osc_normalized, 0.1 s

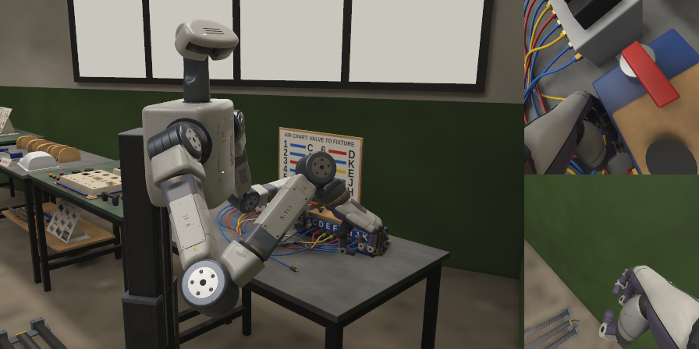R 499 -256 317, 0 0 -100, 100 0 0, 16, tips 17 25 106, 17 69 108, 6 44 74, -10 41 66, -22 40 60. L 277 689 30, 45 -22 -87, 73 -46 50, 1, tips 18 -35 106, 18 -58 107, 7 -45 63, -10 -43 56, -22 -41 51. Base. Camera 479 -1259 728, -19 96 -22, 98 20 0

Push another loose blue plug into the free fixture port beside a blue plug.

[0.000, 0.000, 0.000, 0.000, 0.000, 0.000, 0.66, 0.000, 0.000, 0.000, 0.000, 0.000, 0.000, 0.000, 0.000, 0.000, 0.000, 0.000, 0.000, 0.000, 0.000, 0.000, 0.003, 0.003, 0.000, 0.005, -0.001, 0.009, 1.00, 0.000, 0.000, 0.000, 0.000, 0.000, 0.000, 0.000, 0.000, 0.000, 0.000, 0.000, 0.000, 0.000, 0.000, 0.000, 0.000, 0.000, 0.000]
